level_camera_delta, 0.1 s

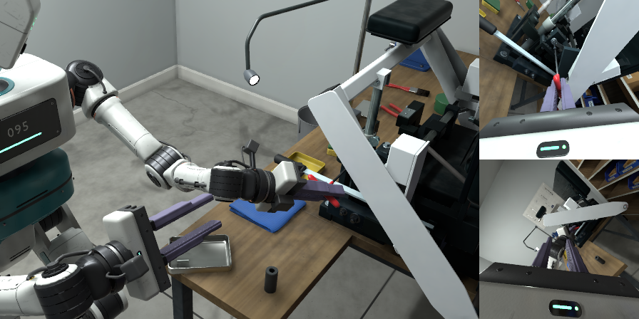R -32 548 637, 69 7 73, 31 88 -37, 36. L 228 672 857, 90 30 31, 40 -87 -30, 10. Camera 1632, 2 57 82, 100 -4 0

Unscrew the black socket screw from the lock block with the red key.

R500500501500500500500 L502500503500499500491
